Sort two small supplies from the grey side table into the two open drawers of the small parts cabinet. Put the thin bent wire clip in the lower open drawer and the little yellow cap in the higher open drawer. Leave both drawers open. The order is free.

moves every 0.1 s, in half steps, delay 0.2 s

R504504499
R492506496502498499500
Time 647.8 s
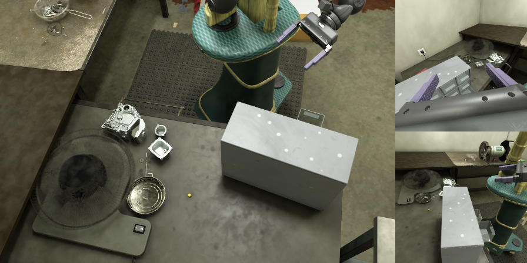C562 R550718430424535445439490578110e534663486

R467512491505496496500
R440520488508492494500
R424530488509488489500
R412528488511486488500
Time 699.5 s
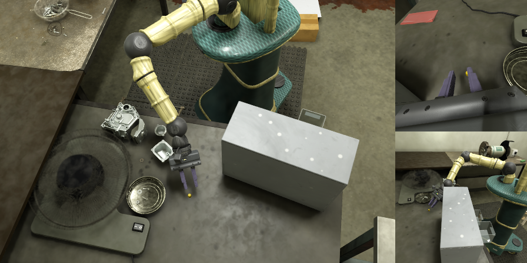C562 R466817362517564425403500477028e427739462

hold
R503500497
R505506496
hold
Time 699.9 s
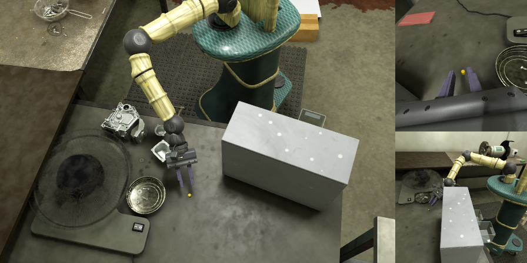C562 R463817362516564425402500479028e427738463

R504500499
hold
hold
R503502500
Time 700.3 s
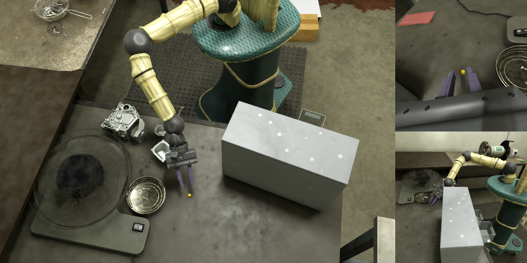C562 R463817362516565425402500478028e427738463

hold
hold
R502502499
hold
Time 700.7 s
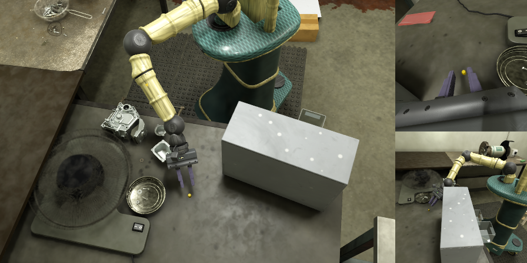C562 R463817361516565425402500478028e427738462

hold
hold
hold
hold
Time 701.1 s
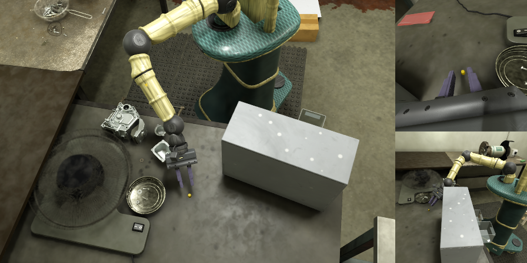C562 R463817361516565425402500479028e426738463

R516500500499498498500
R560482507497494500500
R584474510496490501500
R571498495501490502500
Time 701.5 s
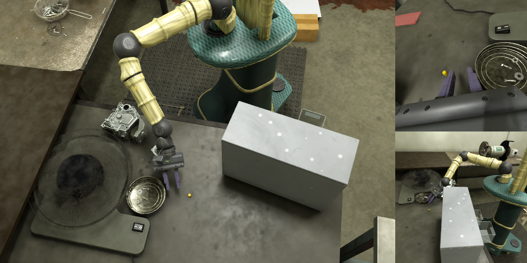C562 R449821361512566425401501485028e418738469

R516512494503498500500
R468518490501504502500
R432524487502508499500
R431514498502510499500
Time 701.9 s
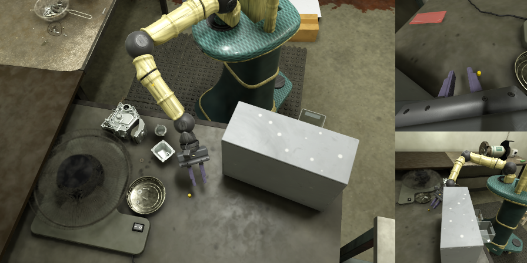C562 R476814362520564426404499473028e430738460

R465500514500506500504
R485526494498504501500
R493556477
R501550476e494544505
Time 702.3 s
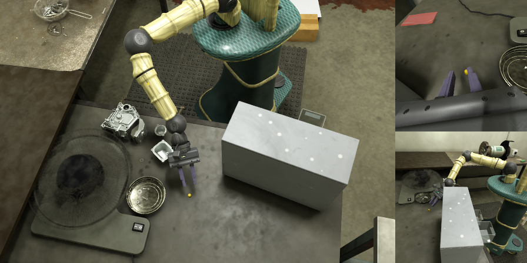C562 R465816362517564425402500478033e427738462

R506538476
R509530479
R508516485500500500476
R505506488
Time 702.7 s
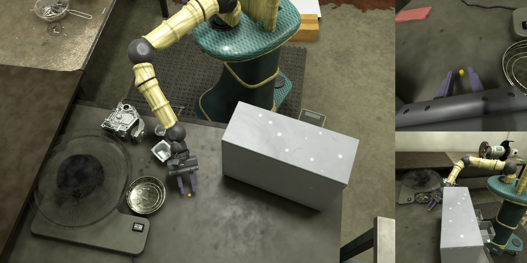C562 R464827357516564425402500479032e428749460

R507506486
R505504491
R503496497
R501470502
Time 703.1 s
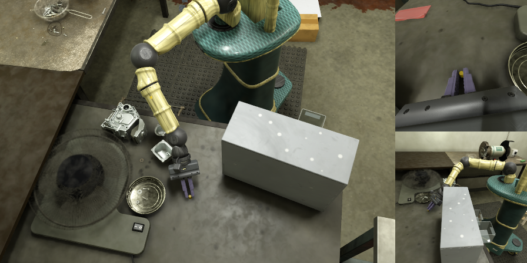C562 R465829355516564425402500479012e430751458

R500446506
R499436514e474424535
R497444518e474432538
R497458515e479444534
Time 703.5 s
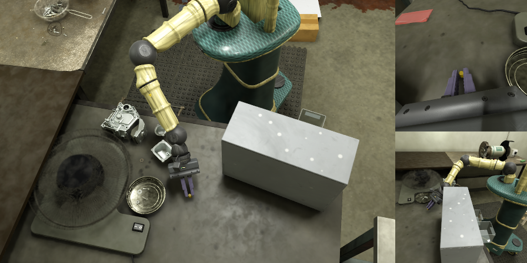C562 R465824355516564425402500479012e430745458

R501476510e483460527
R507490505
hold
R513502500500496497500
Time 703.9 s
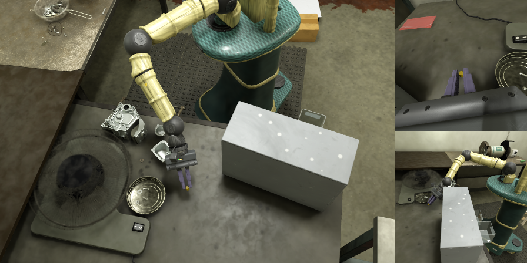C562 R463813359516564425402500479012e427736462

R553484507498494501500
R577476511497492503500
R568496500498492501500
R525508495
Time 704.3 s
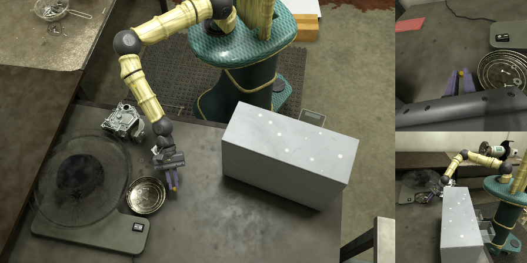C562 R455813359514564425402501482012e420735467

R489514493
R457520489
R431522490
R443506506502502499500
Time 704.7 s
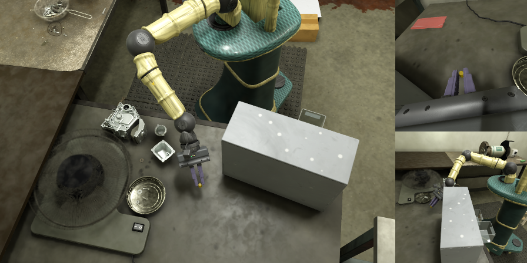C562 R476810360519563425403499475012e430737459

R472492513498500501500
R488506495
hold
R500498500500502500500
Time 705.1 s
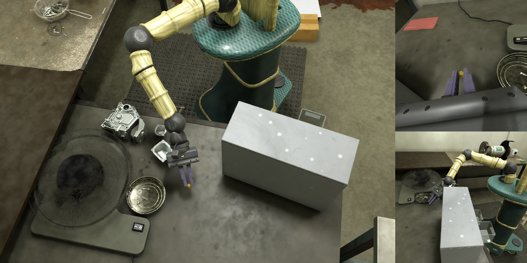C562 R465811360517564425402500478012e428735462

hold
R505504496
R505498503
R507482523501500502500
